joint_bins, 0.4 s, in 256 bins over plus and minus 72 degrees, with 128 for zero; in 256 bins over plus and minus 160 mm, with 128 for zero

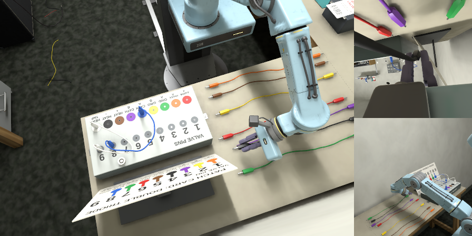R joints -9 58 -9 67 -70 86 -85, 696 -90 73, -7 -77 -64, 100 -8 -1, 13. Torso joints 454. Camera 871 -312 780, -42 7 -91, 30 95 -7

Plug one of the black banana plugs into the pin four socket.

153 105 143 141 162 139 113 1 128
